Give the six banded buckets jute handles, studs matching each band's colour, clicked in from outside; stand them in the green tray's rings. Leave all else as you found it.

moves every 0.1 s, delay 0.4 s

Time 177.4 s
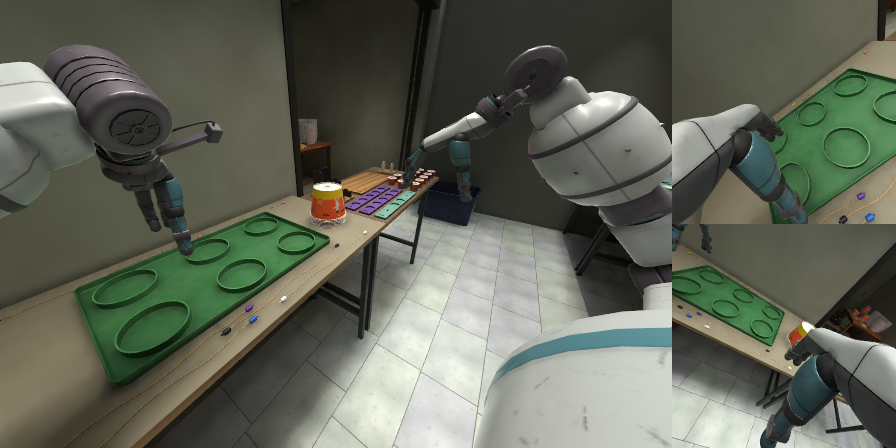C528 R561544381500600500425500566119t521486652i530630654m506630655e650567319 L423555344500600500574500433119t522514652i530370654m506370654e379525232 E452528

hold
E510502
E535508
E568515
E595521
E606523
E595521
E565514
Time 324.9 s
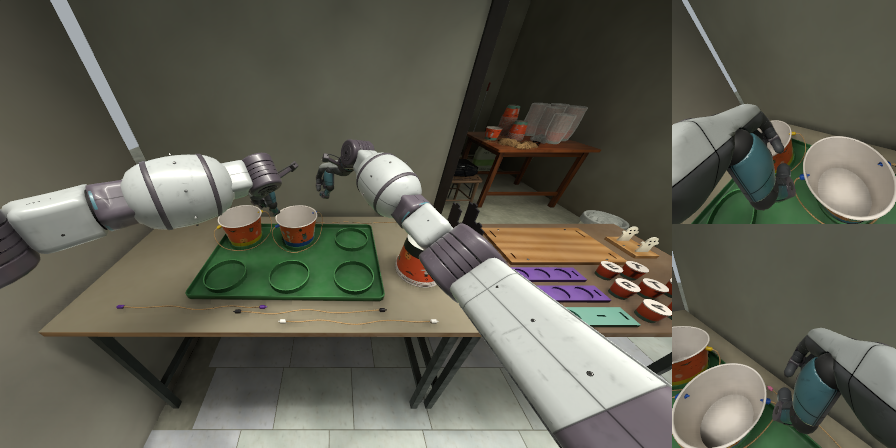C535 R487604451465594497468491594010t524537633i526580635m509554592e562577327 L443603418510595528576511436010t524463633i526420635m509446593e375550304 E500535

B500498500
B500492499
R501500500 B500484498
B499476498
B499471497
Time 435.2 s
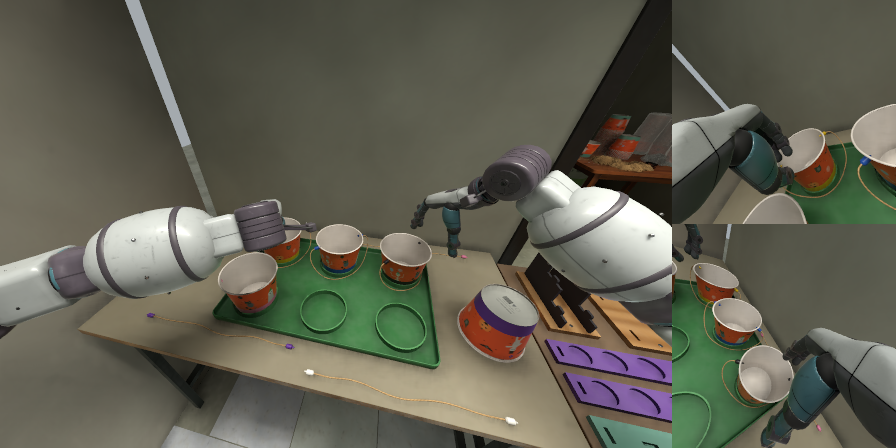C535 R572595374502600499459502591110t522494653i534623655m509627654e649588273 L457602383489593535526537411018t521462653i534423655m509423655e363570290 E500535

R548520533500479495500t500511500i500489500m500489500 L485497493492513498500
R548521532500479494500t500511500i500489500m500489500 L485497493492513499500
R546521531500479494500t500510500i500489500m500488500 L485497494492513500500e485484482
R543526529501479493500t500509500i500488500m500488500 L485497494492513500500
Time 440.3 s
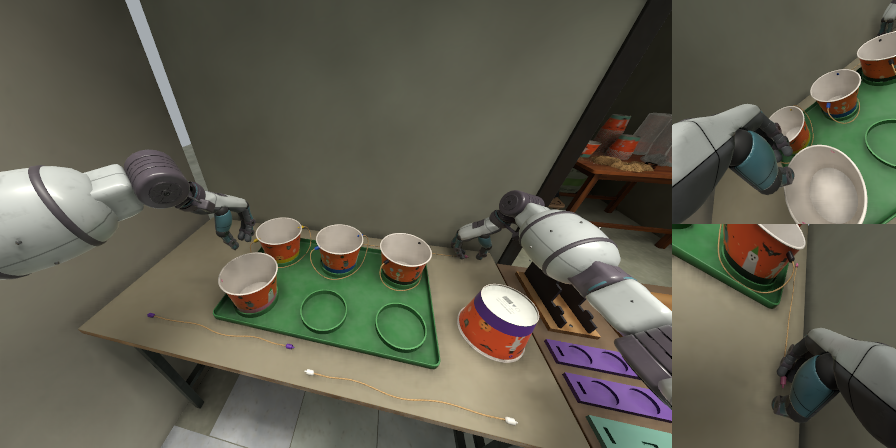C535 R632647409527596501423521560034t522531653i534585654m509586654e637594284 L435598371500600500466500406018t521462653i534423655m509423655e344555266 E500535

R504500488501527500500e511502484
R505501482500522500500
R507500475500515500500
R506501471500508500500
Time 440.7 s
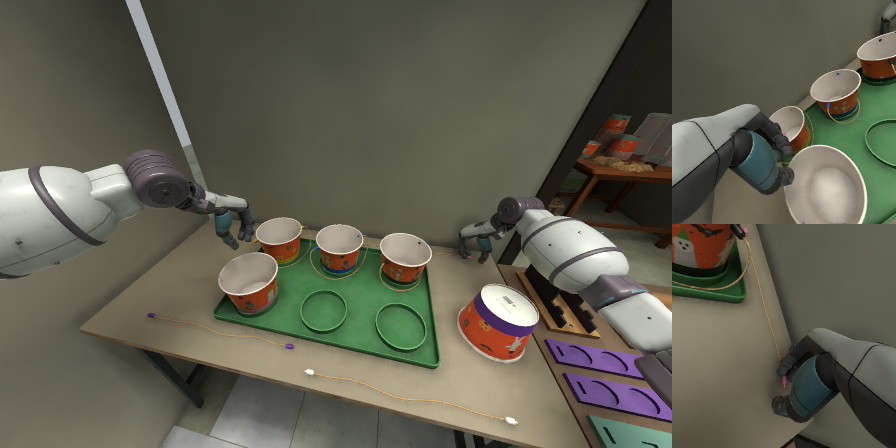C535 R634647406525596488459522588034t522531653i534585654m509586654e641596279 L435598371500600500466500406018t521462653i534423655m509423655e344555266 E500535

R507500474
R505498480
R503492491
R500485500
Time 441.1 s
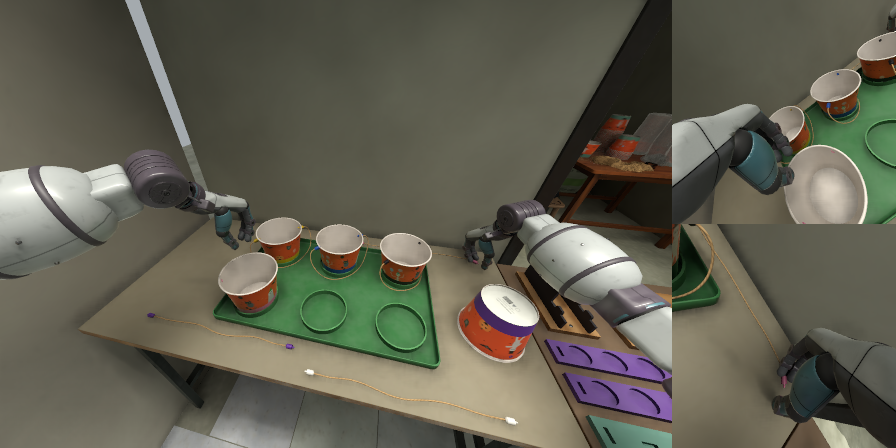C535 R636647397521596482485521597034t522531653i534585654m509586654e647596269 L435598371500600500466500406018t521462653i534423655m509423655e344555266 E500535

R500473505
R499466504
R500467503
R500475501
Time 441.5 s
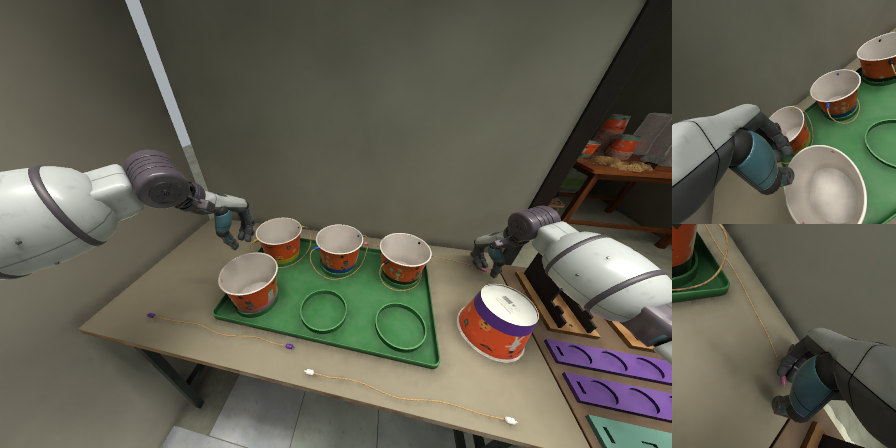C535 R637645391520596482486521597034t522531653i534585654m509586654e650595265 L435598371500600500467500406018t521462653i534423655m509423655e344555266 E500535

R500487500
R500496500
hold
hold
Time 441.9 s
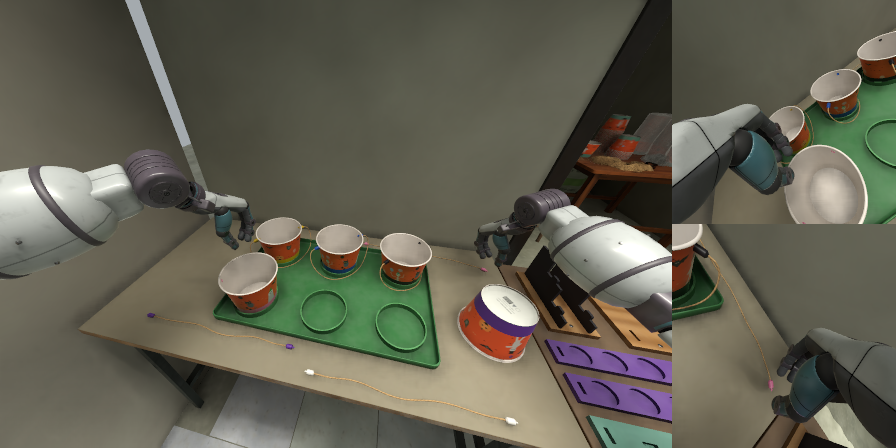C535 R637632392520596482486521597034t522531653i534585654m509586654e651591268 L435598371500600500466500406018t521462653i534423655m509423655e344555266 E500535

R495493499502501501500 L499496503503495500500
R488483497503501502500 L497492506506489499500
R476473493506502503500e507494492 L495487510509483499500
R463468491508503504500 L494484513511479499500
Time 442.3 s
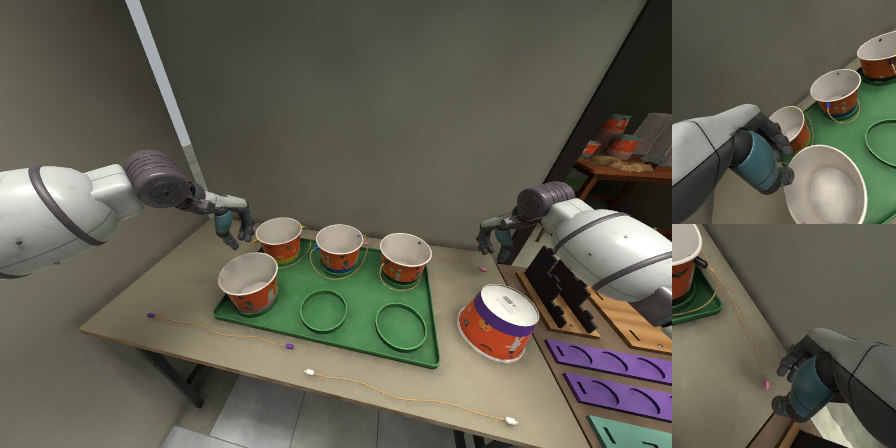C535 R637630392520596482486521597034t522531653i534585654m509586654e651590268 L435598371500600500466500406018t521462653i534423655m509423655e344555266 E500535

R452467488509504505500 L496486511509482499500
R446469487510504506500 L497491508506488499500
R444469487510504506500 L499495505504494499500
R443470487510504506500
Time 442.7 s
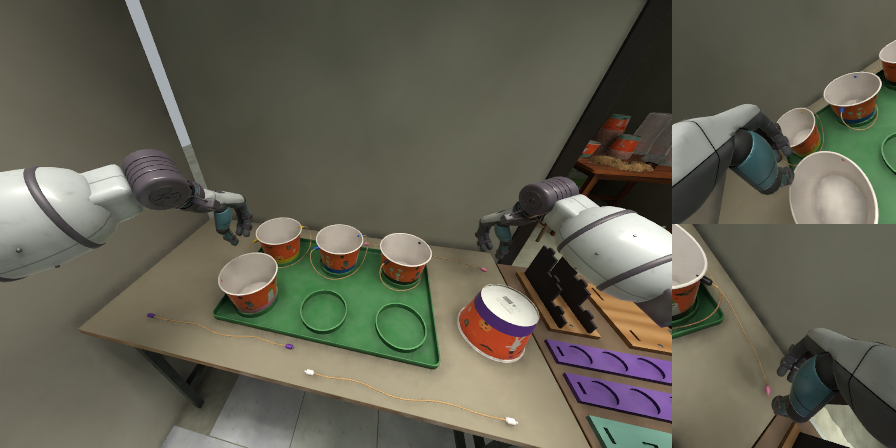C535 R629622391517598488488514598034t522531653i534585654m509586654e654589265 L434594375501600509485509402018t521462653i534423655m509423655e344555266 E500535

R442470487510504506500
R443471487509503506500e491508509
R445471488508503505500e488507515
R450474489506502504500
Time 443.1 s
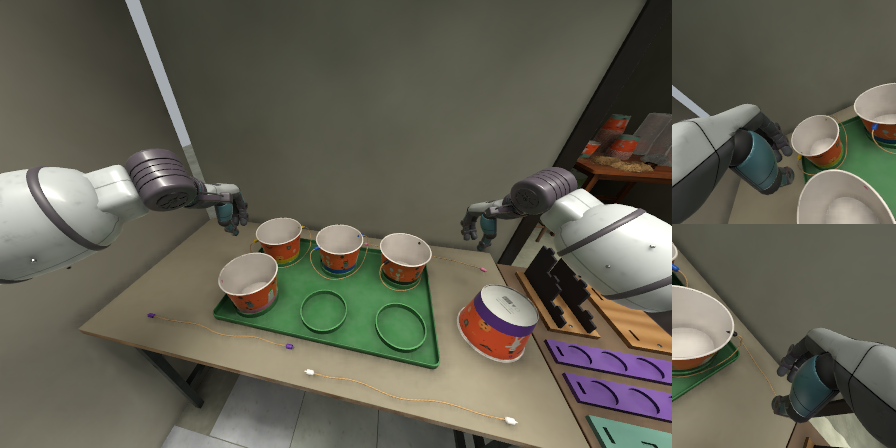C535 R606608386509600502493499600034t522531653i534585654m509586654e653592263 L433591378501598518500518402018t521462653i534423655m509423655e345556267 E500535

R461481492503501503500
R475487495
R488494498501500500500
hold
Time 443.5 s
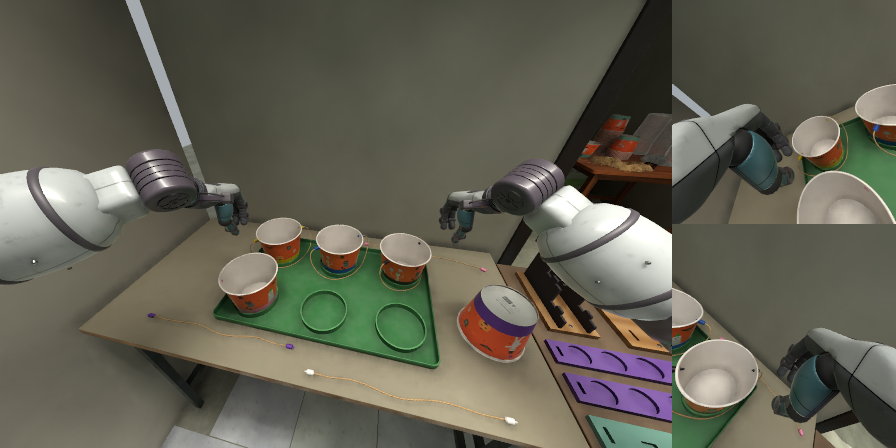C535 R582596381502599515499485599034t522531653i534585654m509586654e648595268 L433591378500598518500518402018t521462653i534423655m509423655e345556267 E500535

R500500500 L500500500
hold
R500500500
B498497494
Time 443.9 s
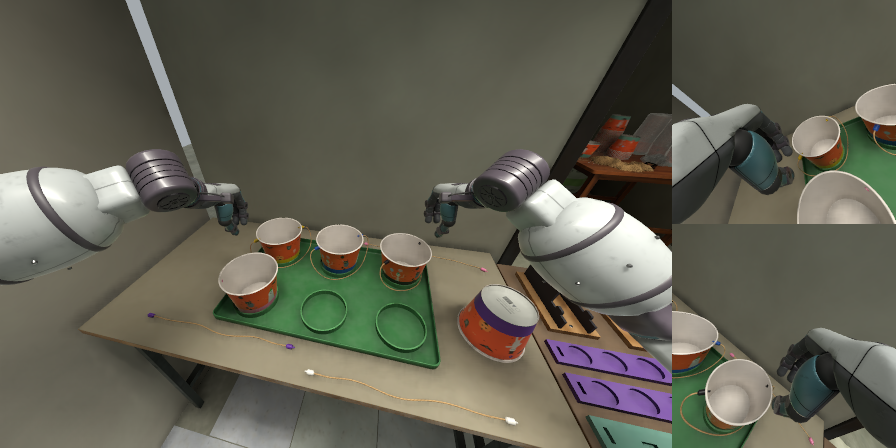C535 R573591379500598518500482598034t522531653i534585654m509586654e645596272 L433591378500598518500518402018t521462653i534423655m509423655e345556267 E500535

B495491485
B492484473
R505500499500500501500 B489478463
B485473455
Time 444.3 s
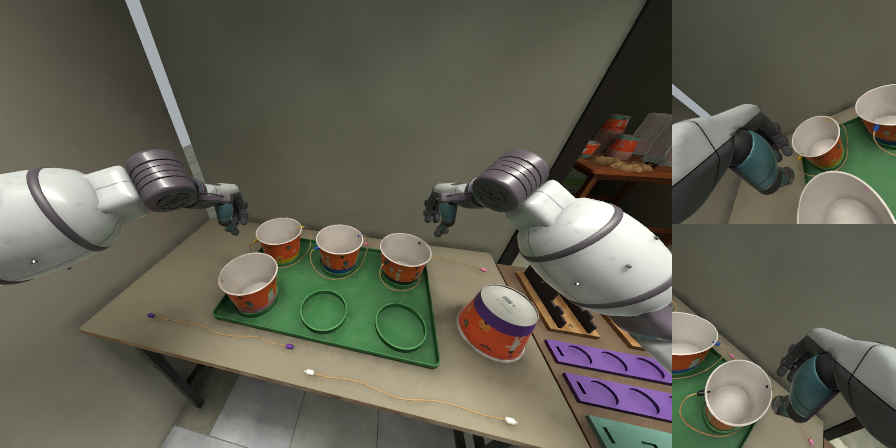C535 R573591379500598518500482598034t522531653i534585654m509586654e646596271 L433591378500598518500518402018t521462653i534423655m509423655e345556267 E500535

R502500499 B483470449
B481468444
B480466441
B480466440
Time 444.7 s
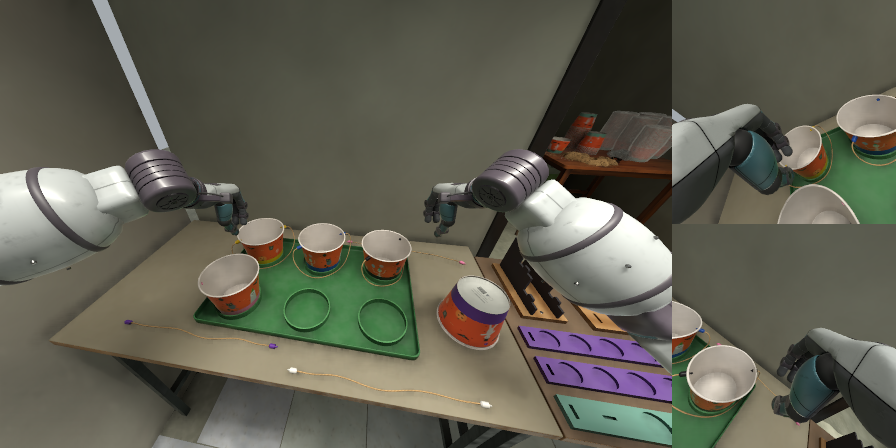C535 R573591379500598518500482598034t522531653i534585654m509586654e649596269 L433591378501598518500518402018t521462653i534423655m509423655e348556268 E500535

B481467442
B483469446
B485473453
L498500500500500500500 B487477461
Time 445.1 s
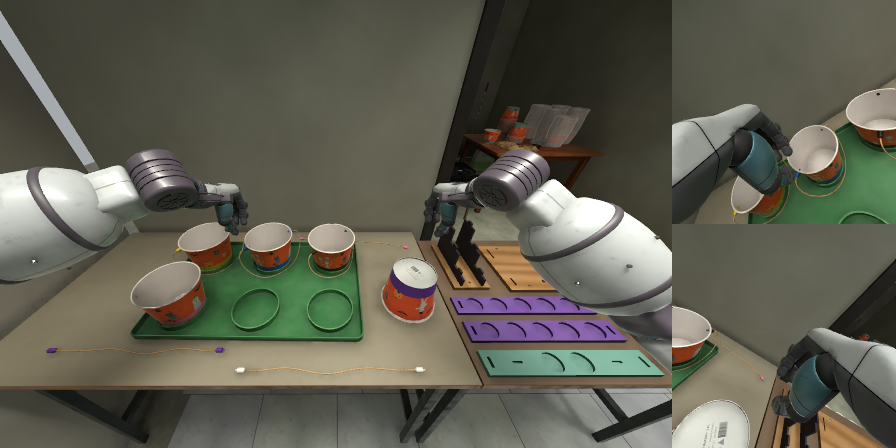C535 R573591379500598518500482598034t522531653i534585654m509586654e649596268 L433591378500598517500517402018t521462653i534423655m509423655e349556269 E500535

B490483470
B494489480
hold
hold
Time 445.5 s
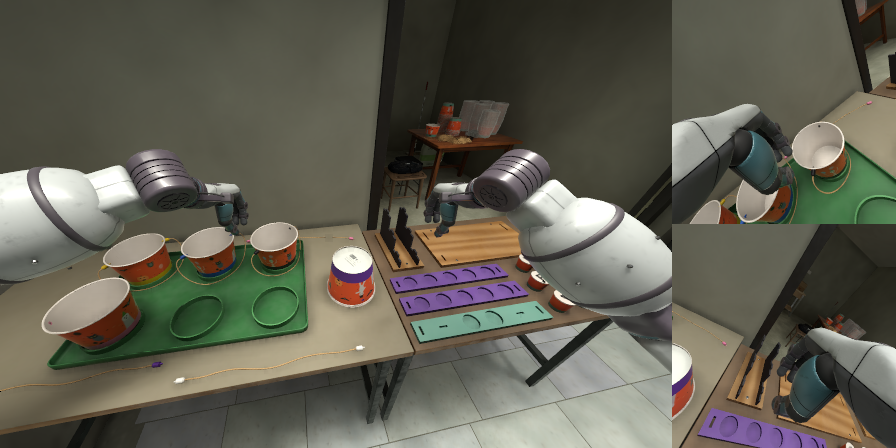C535 R573591379499598518500482598034t522531653i534585654m509586654e647596270 L433590378500598517500517402018t521462653i534423655m509423655e346556268 E500535

hold
hold
hold
hold
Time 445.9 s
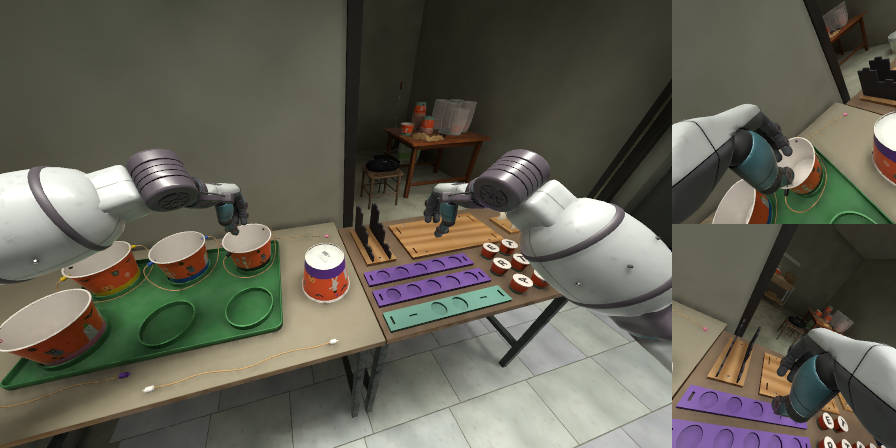C535 R572591379499598518500482598034t522531653i534585654m509586654e644596273 L433590378499598518500518402018t521462653i534423655m509423655e344556267 E500535

hold
hold
hold
hold
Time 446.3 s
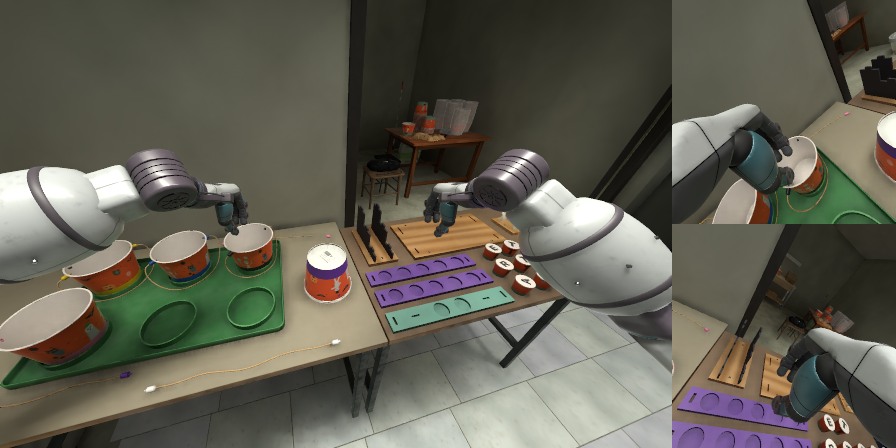C535 R573591379500598518500482598034t522531653i534585654m509586654e645596272 L433590378500598518500518402018t521462653i534423655m509423655e345556267 E500535

hold
Lt500504502i500493502m499503498
Lt500519504i498477504m498516484
Lt500536502i496461502m498522463
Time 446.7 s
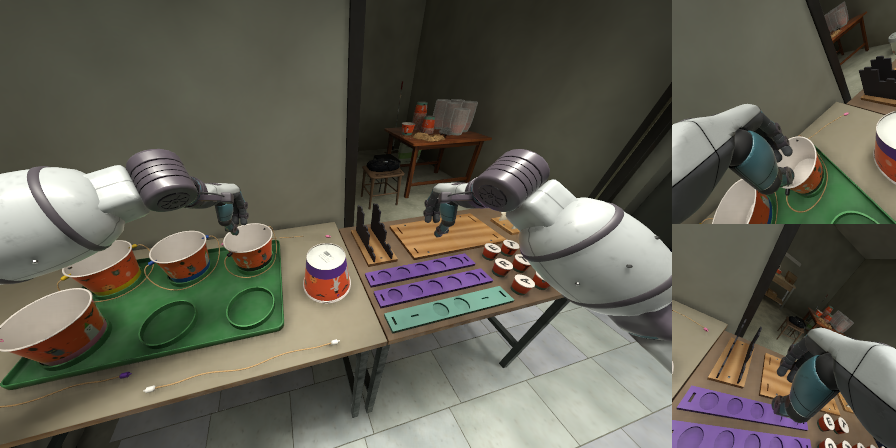C535 R573591379500598518500482598034t522531653i534585654m509586654e646596272 L433591378500598517500517402018t521462653i534423655m509423655e345556267 E500535

Lt501542498i492458497m500519449
Lt501536496i494469495m501508460
Lt500521496i492484495m501500476
Lm501499490
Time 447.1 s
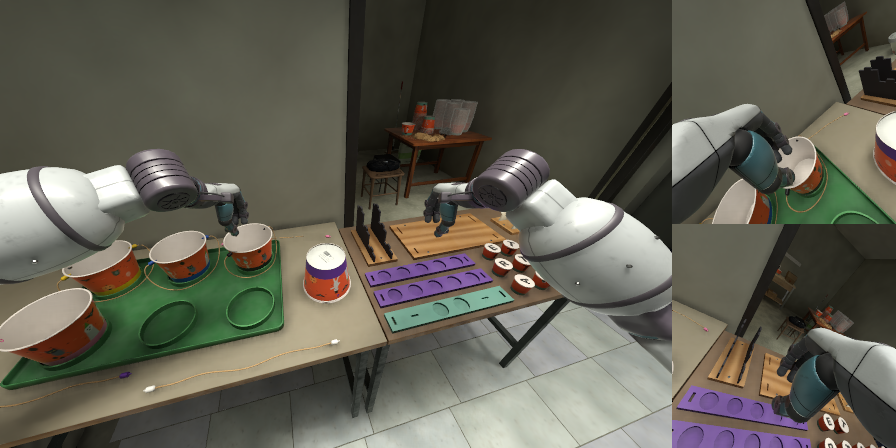C535 R573591379500598518500482598034t522531653i534585654m509586654e645596272 L433591378500598518500518402030t521472656i533409658m508433645e345556267 E500535

Lm500500495
hold
Lm500500499
hold
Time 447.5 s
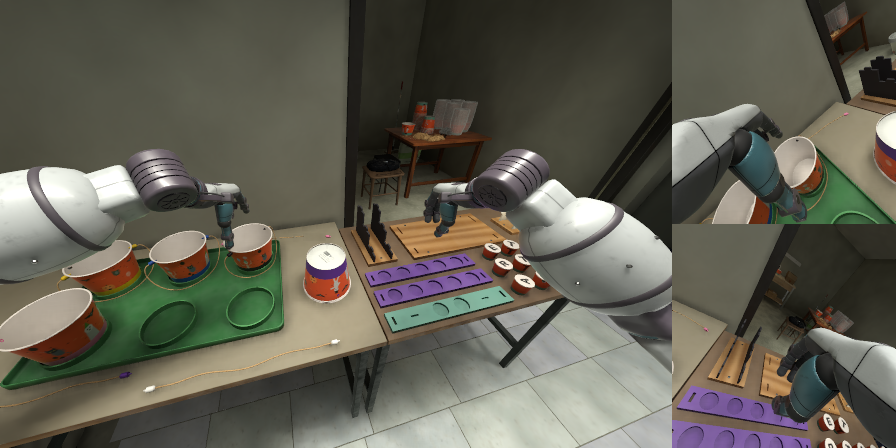C535 R573591379500598518500482598034t522531653i534585654m509586654e645596272 L433591378500598518500518402084t521513652i524371653m508446597e345556267 E500535

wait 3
Ri500501500
Rt500492502i499510503m499492496
Rt499478502i496524503m498475477
Rt500465500i494536500m499471457
Rt500465497i491530497m500480452
Rt500475497m501493463
Rt500488498i494509497m501498481
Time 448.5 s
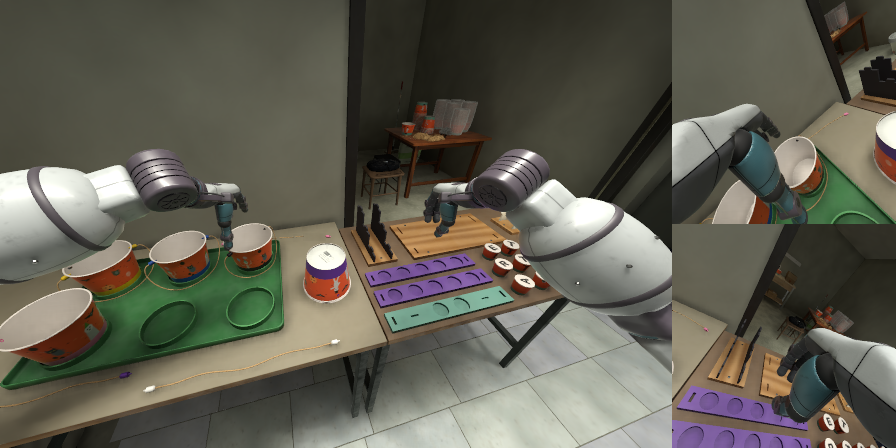C535 R573591379500598518500482598039t521527654i533591656m508581652e645596272 L433591378500598518500518402085t521514652i522371653m508446593e345556267 E500535

Rt501495499i497506498m501499491
Rt501499500
Rt500499500
hold
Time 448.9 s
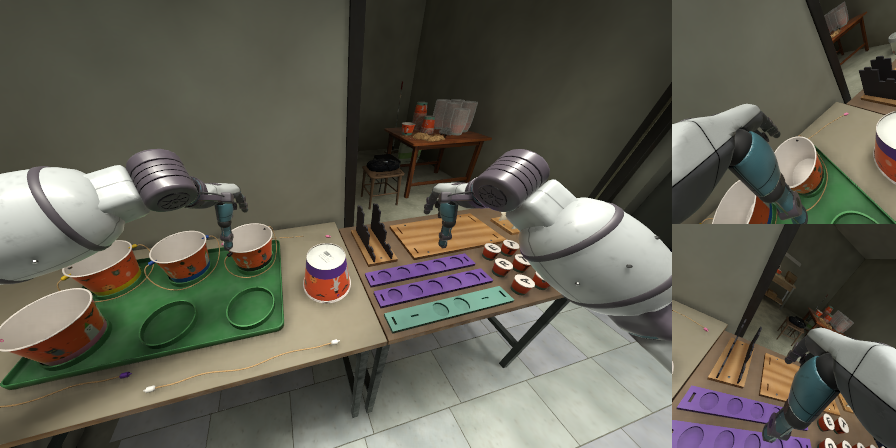C535 R573591379500598518500482598081t521489652i524625654m508555599e645596272 L433591378500598518500518402085t521514652i522371653m508446593e345556267 E500535

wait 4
R500501499500499500500t500507502i500498501 L503494504t500494501i499509502
R501501499499497500500t500510502i499494502 L507490509499501499500t500491501i499513502
R502502498498495500500t500513501i499491502 L515494518497501497500t500488501i500515502
R503503497498493500500t500512500i500490501 L522503527496502496500t500489500i500512500
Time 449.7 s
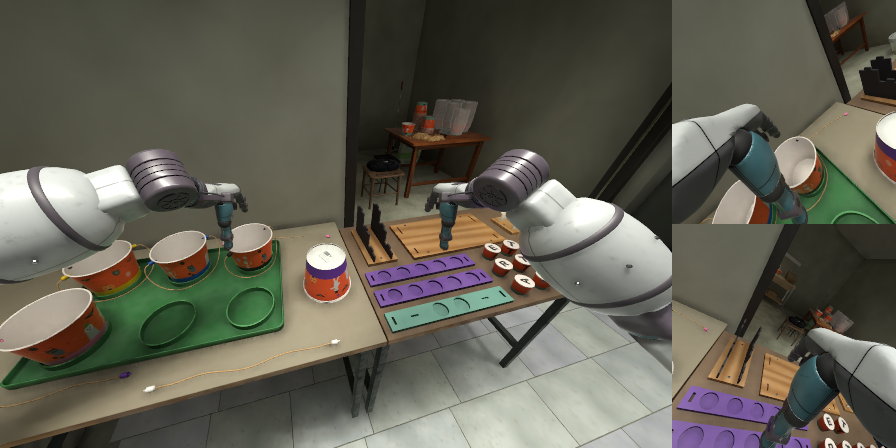C535 R573591379500598518500482598086t521486652i522630653m509555593e645596272 L433591378500598518500518402085t521514652i522371653m508446593e345556267 E500535

R503505496497492500500t500510499i500490500 L529518535496502496500t500489500i500511500
R503504496497491500500t500509500i500491500 L532531538497502496500t500489500i500511497e527515535
R502504496497491500500t500509500i500490500 L533539539497502496500t500490499i501511492e530518534
R502504495497491500500t500509497i500489500 L532539540497502496500t501489494i502510487e532518533
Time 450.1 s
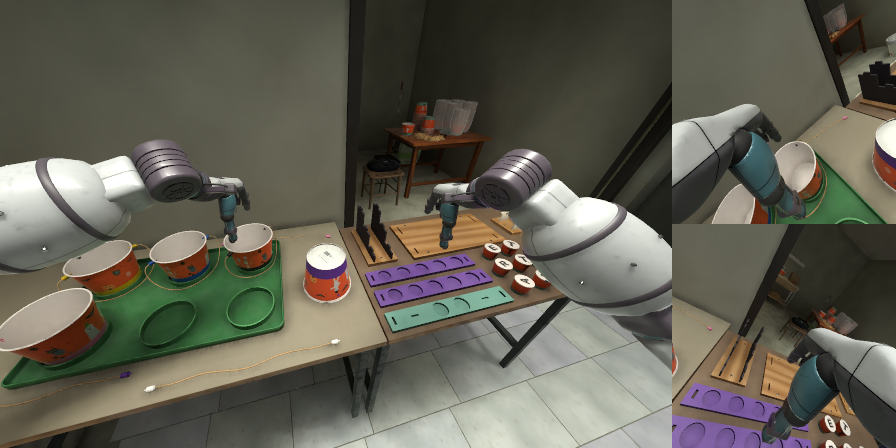C535 R573591378499599516494484599070t522498654i521622655m509555593e647596271 L437588383503599515499515401067t521503653i521385655m508446593e350557276 E500535

R502503495497491500500t501511490i500489494 L533539540497502496500t502488486i503509483e534519532
R503504495497491500500t502511484i501489488 L533540540497502495500t502489482i502509488e536520531
R503504496497491500500t502509483i502490484 L533539540498502495500i502509494e538520529
R502504496497491499500t501506489i503491486 L533539540498502496500t500493492i501510499e541519528
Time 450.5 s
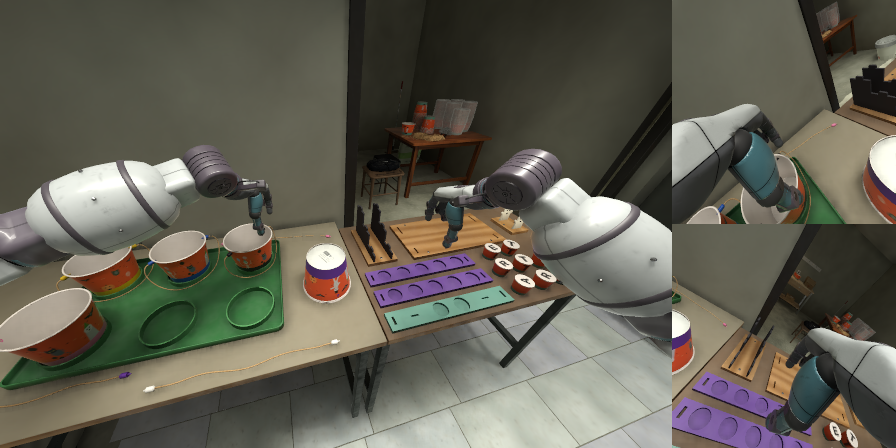C535 R574593376498599512482488598053t522509653i521610655m509555593e649594268 L451601399509599508497509400046t521490653i522400649m508446593e363564290 E500535

R502504496497492499500t500507495i502491492 L533540540497502496500t500492497i501507500e545518527
R502504496497492499500t500509498i502490496 L533540540497502496500t501490499i501505500e548518526
R503504495497491500500t500510499i501494499 L533540540498501496500t501492500i501504500e551517525
R503504495497491500500t501506500i501495500 L533541538498501496500t500498500i500503500
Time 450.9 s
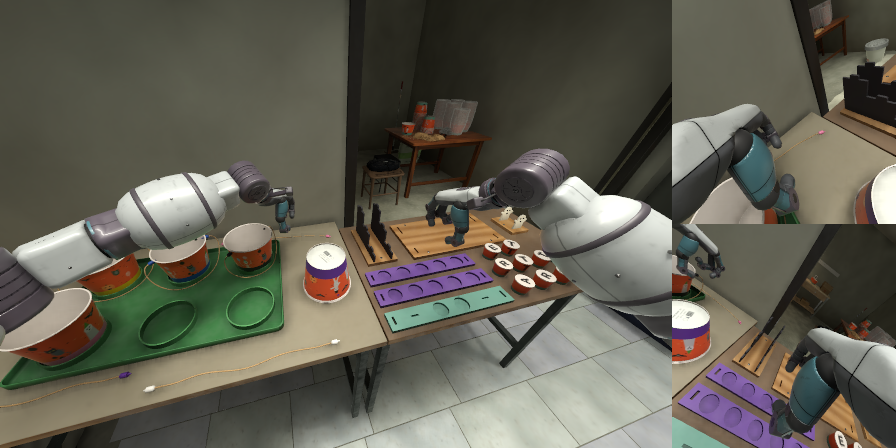C535 R575594373498600507469493595031t524523636i523594641m509555593e651592267 L465617416516599502494503400028t524477635i525412635m508446593e379571304 E500535

R503504495498492499500t500502500i500495500 L529541535499501497500t500499500
R502504495498494499500t500499500 L525540530499501498500t500499500
R501504495498496500500t500500499i500497500 L517534520t500497500
R501502496499498500500t500502500 L510523512t500499499i500502499m500500499
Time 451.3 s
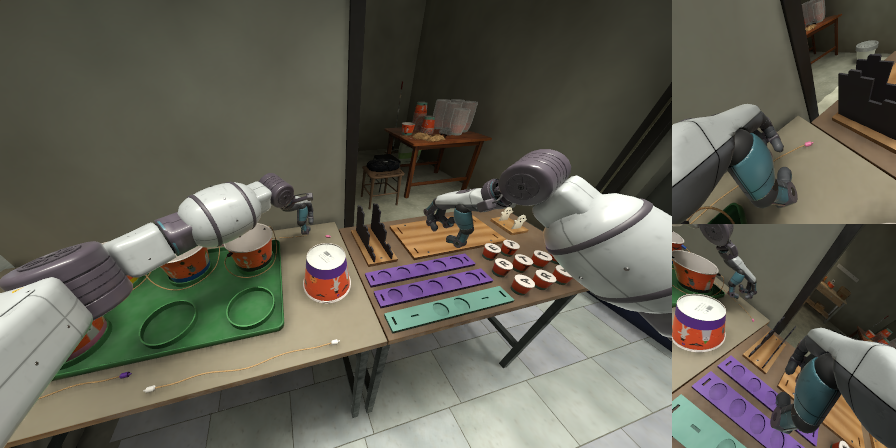C535 R576596371499600503456497590017t524532633i526584635m509555593e652591266 L480634433522597496491498400014t524467633i526419635m509446593e402578315 E500535

Rt500499500 L503512505t500496498i501506498m500500497
Rt500502500i500497499m500500498 Lt500498500i500501500m500501500
Rt500502500i500499500m499500500 Lt500497499i500502499m500500499
Rt500501500i500499500m499500500 Lt500500501i500497501m500500502
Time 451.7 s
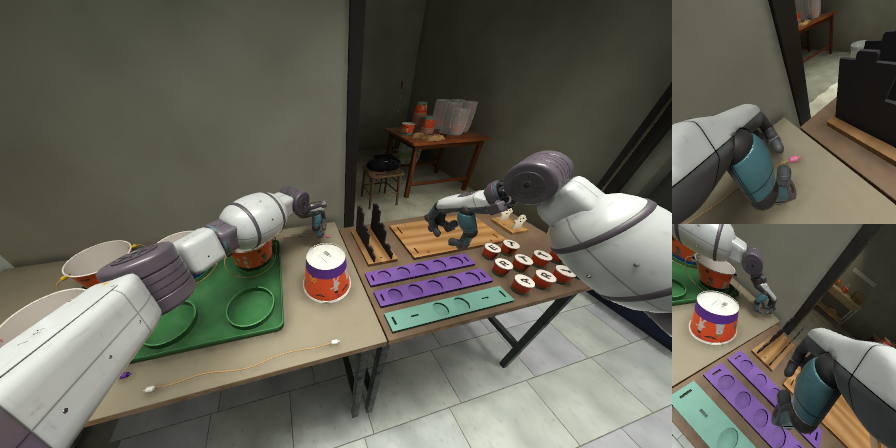C535 R577598369500600500449500586013t524533633i526580635m509554593e652591265 L489649443525597492489495401012t524465633i526420635m509446593e420583320 E500535

Ri500501500m500500501 L500501501i500498501
Rt500501500i500501500 L502502501
L503503500501500499500
L504503500
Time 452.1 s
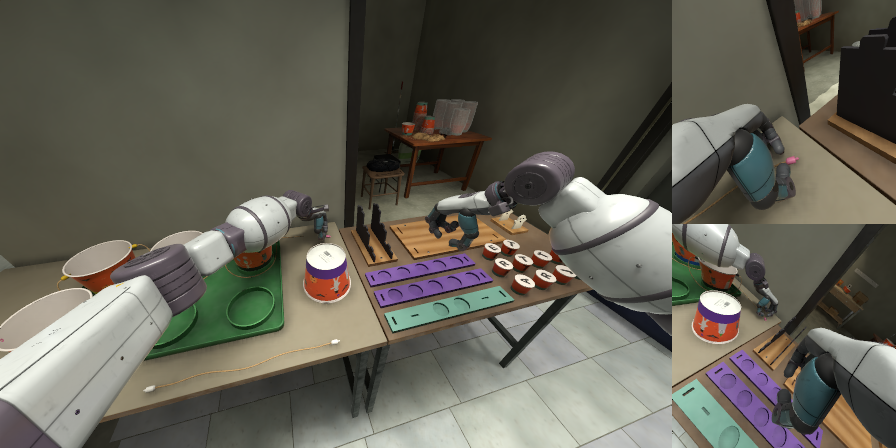C535 R577598369500600500449500586011t524535633i526578635m508554592e653591265 L490651445525597494489496401007t524462632i526423634m509446592e421584320 E500535

L504504500
L504504500
L502505500
L500505500
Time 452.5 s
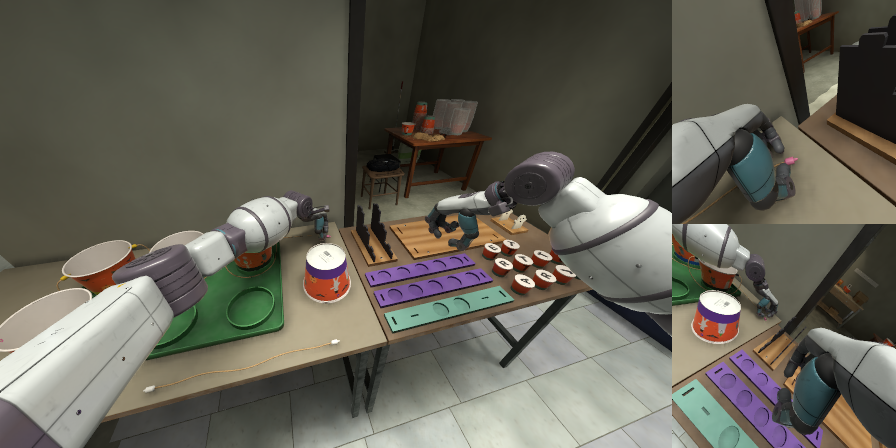C535 R577598369500600500449500586011t524536633i526579635m509554593e653591265 L490652445525597495489497401009t524463633i526421635m509446593e421585320 E500535

L500506500
L500506500
L500500500
Li499499500
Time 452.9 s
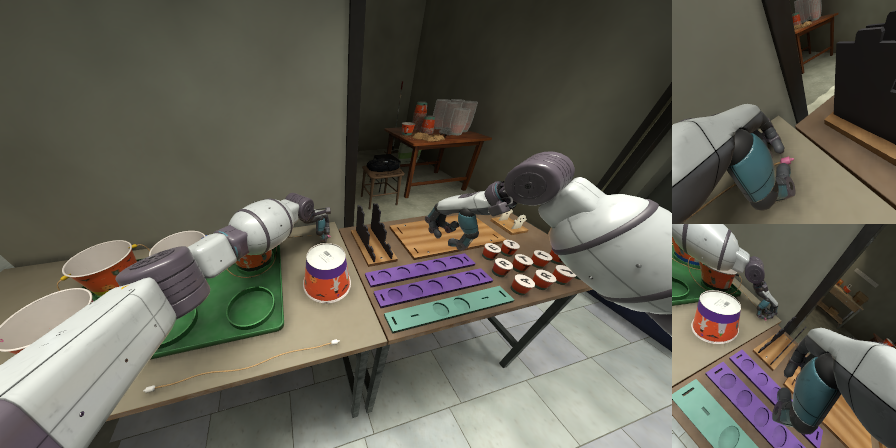C535 R577598369500600500449500586010t524536633i526579635m509554593e653591265 L492654445525597495489497401009t524463633i526421635m509446593e423586320 E500535

L500500500
hold
hold
hold
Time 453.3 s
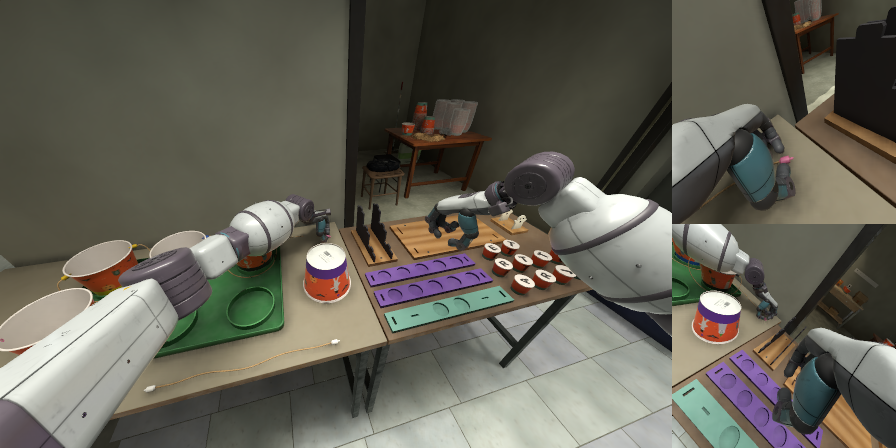C535 R577598369500600500449500586010t524536633i526579635m509554593e653591265 L492654445525597495489497401009t524463633i526421635m509446593e423586320 E500535

L500500499t500498500i500501500
L500500498t500495500i501505500
L500500498
Li501505500
Lt500498500i500505500
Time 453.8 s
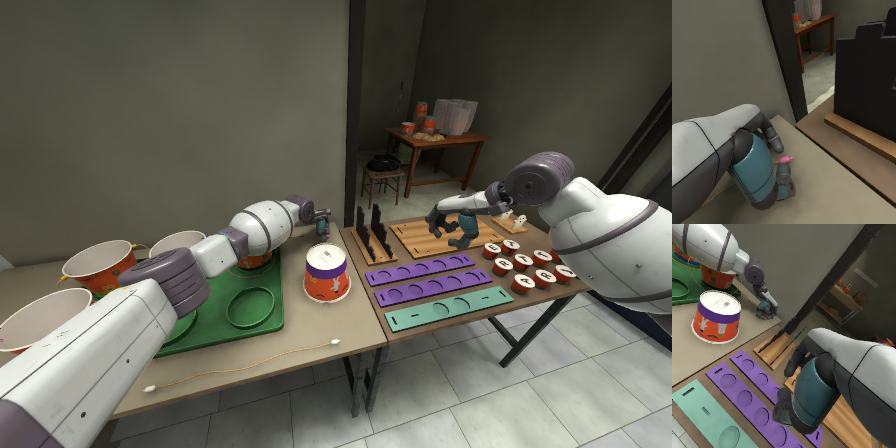C535 R577598369500600500449500586010t524536633i526579635m509554593e653591265 L492654445525597495489497401009t524463633i526420635m509446593e423586320 E500535

Lt500498500i500505500
Lt500497500i500505500
Lt500496500i501505500
Lt500501500i500501500
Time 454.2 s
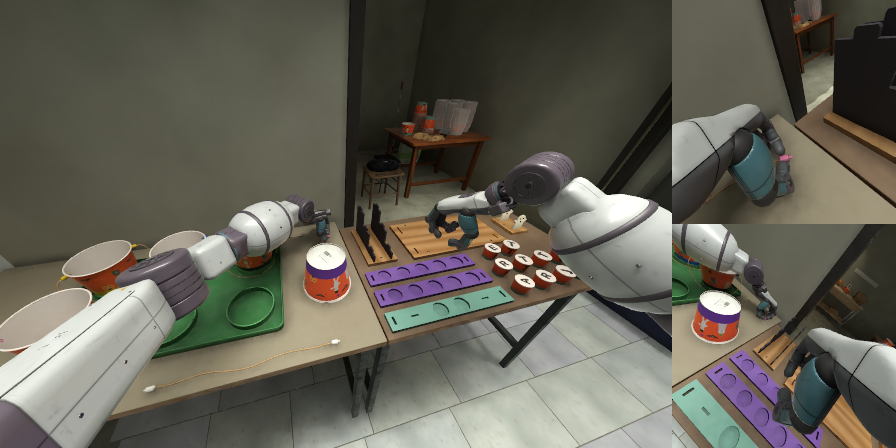C535 R577598369500600500449500586010t524536633i526579635m509554593e653591265 L492654444525597495489497401002t524458633i527426635m509446593e422586320 E500535

Lt500498498i500503498m500500498
Lt501494496i501506496m500501496
Lt501491496i501507496
Lm500500496
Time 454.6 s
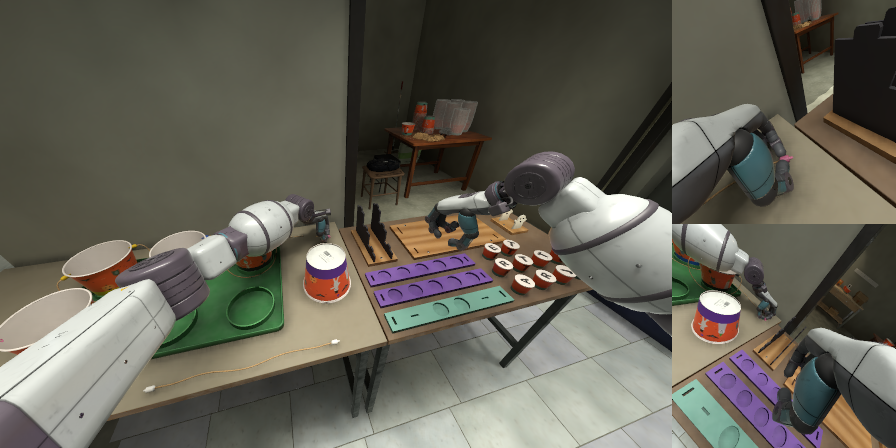C535 R577598369500600500449500586010t524536633i526579635m509554593e653591265 L492654444525597495489497401000t524457634i527430636m509446593e422586320 E500535

Lt501491497i502508497m500500496
Li502508496m500500496
Lm500500496
Lm500500496
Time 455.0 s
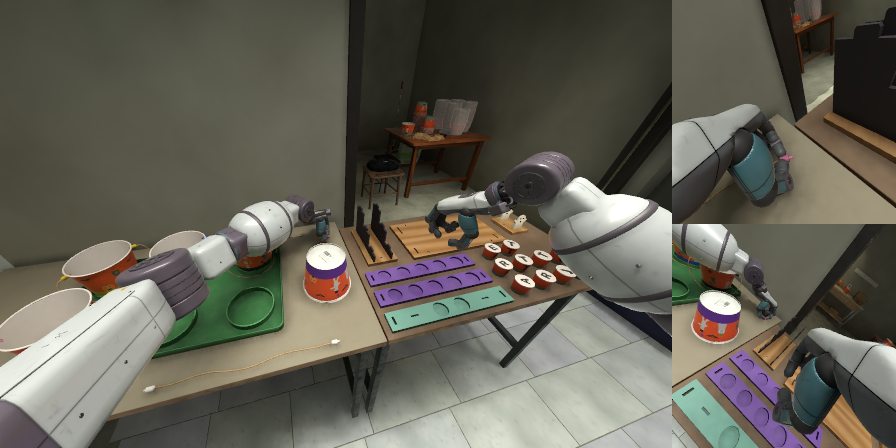C535 R577598369500600500449500586010t524536633i526579635m509554593e653591265 L492654444525597495489497401000t524456632i527431635m509446589e422586320 E500535

hold
Lm500500496
hold
R499499500501500499500 L499495500
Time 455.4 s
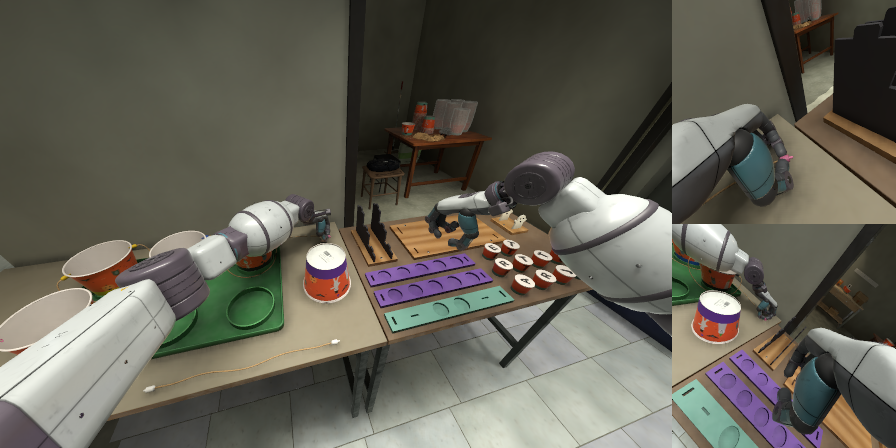C535 R577598369500600500449500586010t524536633i526579635m509554593e653591265 L492654444525597495489497401000t525455633i528431635m509446584e422586320 E500535

R497498500502499498500 L497488500m500499498
R495496500503498497500 L496475500
R493495499504498495500 L497464499
R492493499505498494500 L499450500e487478504
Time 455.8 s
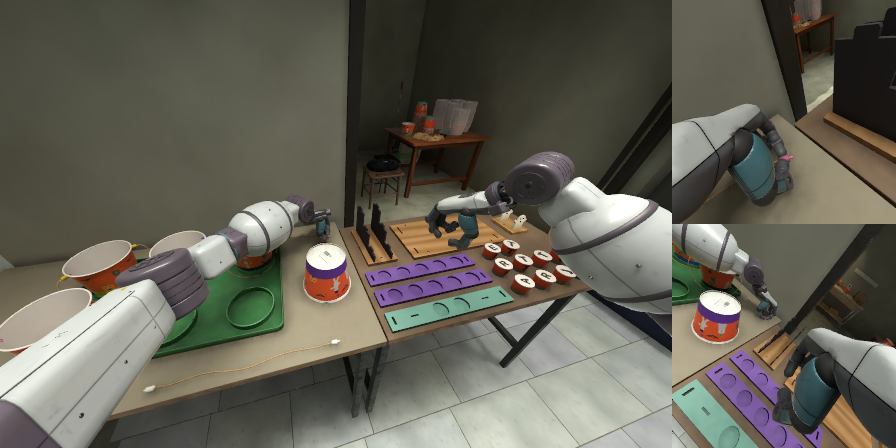C535 R577598369500600501449500586010t524536633i526579635m509554593e653591265 L492654444525597495489497401000t525455633i528431635m509446580e422586320 E500535

R492493500505498494500 L501442501500500498500e488474505
R492493500505498494500 L503437501499498495500e489474504
R492494500505498494500 L502437500498495492500e489478503
R491494500505497494500 L501436501498493488500e488481501
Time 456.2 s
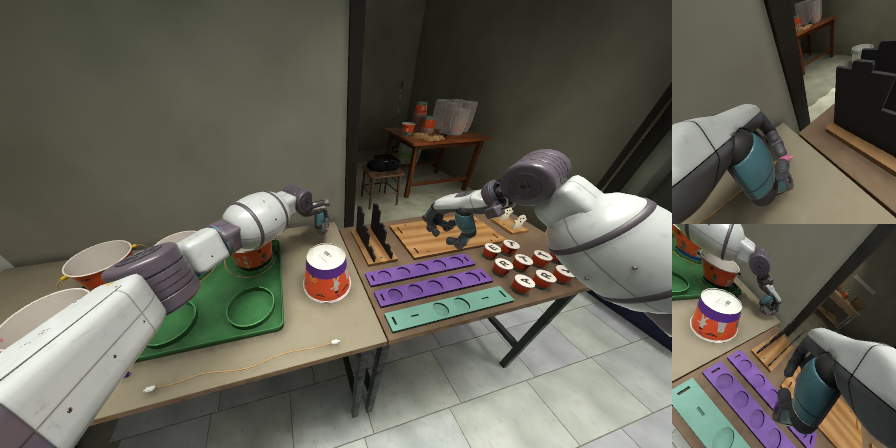C535 R575596369507600506447498585010t524536633i526579635m509554593e652590267 L490639444525597495490498401000t525455633i528431635m509445579e417580320 E500535

R491493500505497494500 L502436502498491485500e488484500
R492493499505498494500 L501436502498491484500e489485500
R492494499505498494500 L502437502498491484500e491486500
R492492500506497494500 L502436502498490483500e491486499
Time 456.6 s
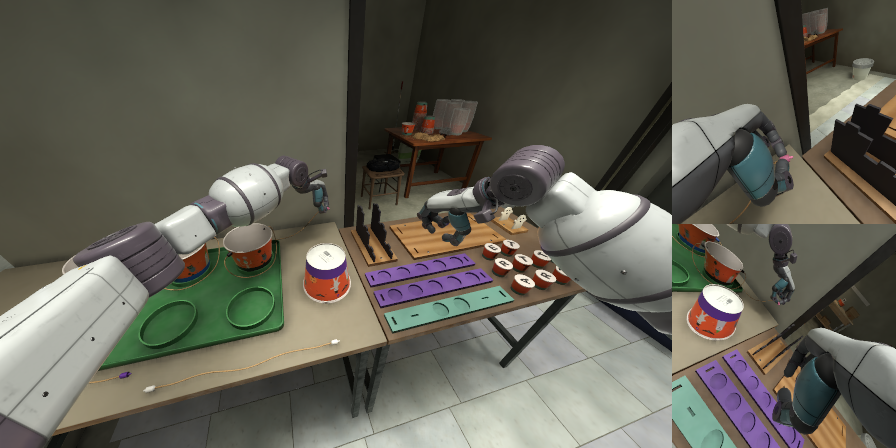C535 R571593370515598514444497583010t524536633i526579635m509554593e651590269 L492612444537593496496497400000t525455633i528431635m509445579e411571321 E500535

R491494500505497494500 L502438501499490483500e491488499
R491495500505498494500 L501438501501491483500e490490498
R491494500505498494500 L498441501502491483500e489492497
R492493500506498495500 L486451499501490483500
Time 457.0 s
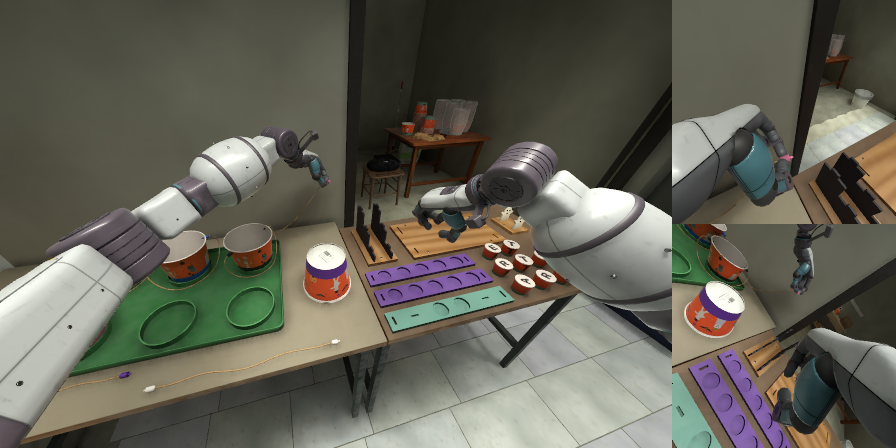C535 R568590370523595523440495580010t524536633i526579635m509554593e650589272 L494584445558581500509494401000t525455633i528431635m509445579e407564321 E500535

R492493500506497495500 L472461497502490484500
R492494499506497494500 L455474494503491484500
R492494499506498494500 L442484492503491483500e457519473
R491495500506498495500 L436489492504491483500e456520469
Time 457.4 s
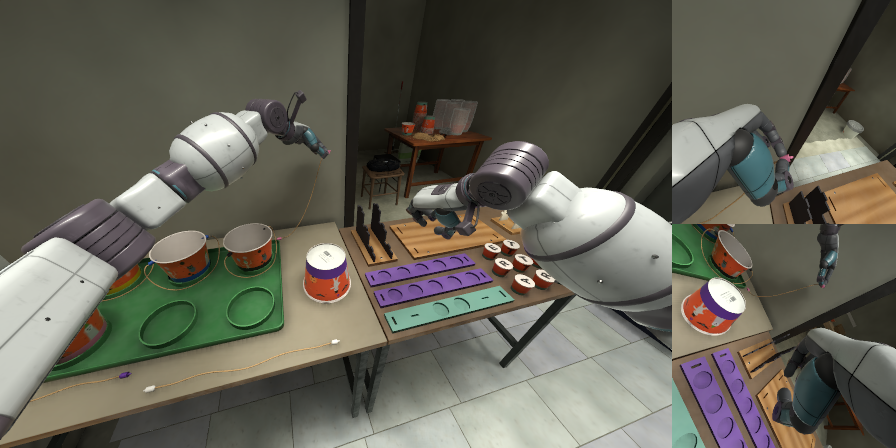C535 R565587370530590531438494578010t524536633i526579635m509554593e648589275 L492558446575565511521491403000t525455633i528431635m509445579e401561319 E500535

R491494500506498495500 L440487492505491484500e460519468
R492494500506498495500 L453479491505491484500
R493495499506497495500 L469470490505491485500
R494494500506497494500 L492461485505492486500
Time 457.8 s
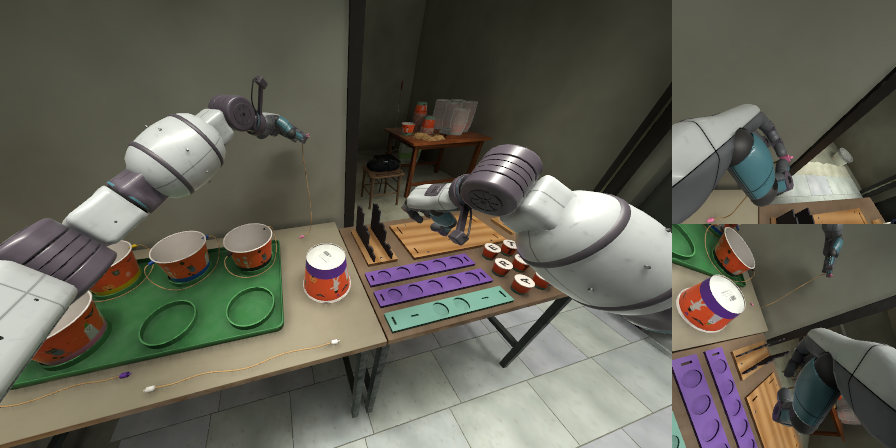C535 R562584370536584540434492575010t524536633i526579635m509554593e647589276 L471548443586545525533490406000t525455633i528431635m509445579e385567309 E500535

R494494500506498494500 L511456479505493488500
R492495500506498495500 L525457472505493490500
R492495500506498495500 L532458466505494491500e503507500
R492494500506498495500 L535460463505495492500e508507504
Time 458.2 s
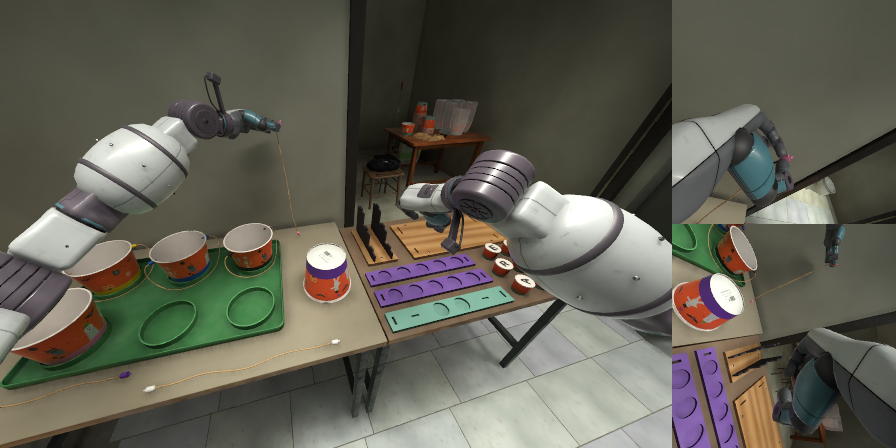C535 R559581370540577549431491571010t524536633i526579635m509554593e646589278 L457535439589523539542488410000t525455633i528431635m509445579e375572300 E500535

R490494499506497495500 L535460463505495492500e513508508
R484496500506497494500 L534461464505495492500e518508511
R477498502507497494500 L535461464505495492500e523506515
R468500503508497495500 L534460464505495492500e527503518
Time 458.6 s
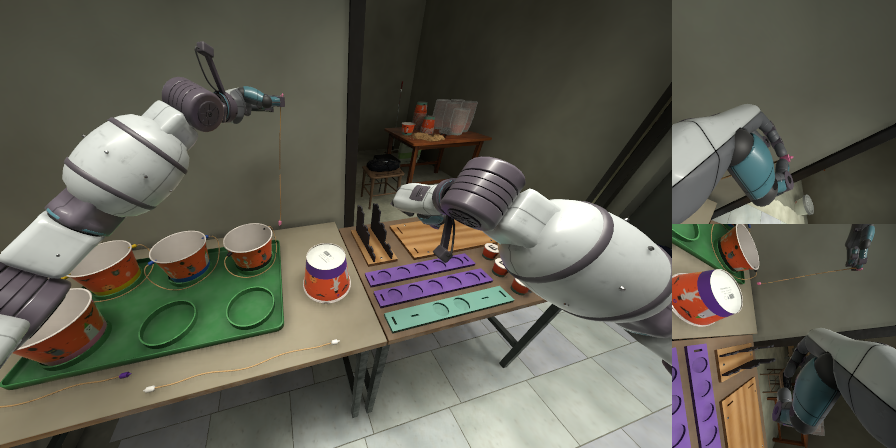C535 R555579371544570557428490569010t524536633i526579635m509554593e644589280 L468516426587508548549489414000t525455633i528431635m509445579e376575300 E500535

R460502503508497495500 L535461464505495492500e530501520
R456501504509497494500 L535459464505495492500e534497522
R456501504509497494500 L535460464505495493500e537494523
R456502503509497494500 L534463466505495493500e538491522
